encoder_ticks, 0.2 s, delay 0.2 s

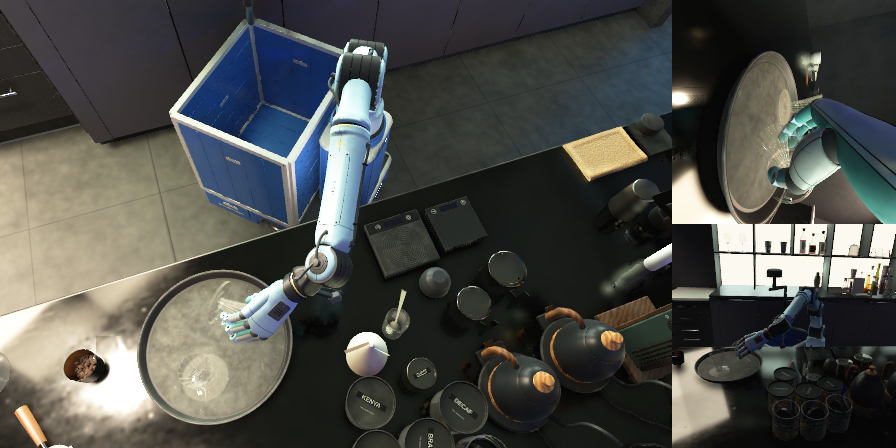R joints 74 27 17 62 -59 55 26, 310 -833 55, -71 -2 -70, 2 -100 0, 44, tips 18 25 148, 25 87 149, 5 87 149, -15 82 145, -33 85 130. Camera 586 -1026 1120, -16 41 -90, 90 42 4
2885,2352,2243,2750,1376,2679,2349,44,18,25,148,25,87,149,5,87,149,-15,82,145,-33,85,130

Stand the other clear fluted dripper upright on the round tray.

2940,2337,2199,2739,1622,2627,2243,29,19,41,145,24,74,147,5,82,148,-15,81,145,-33,83,130
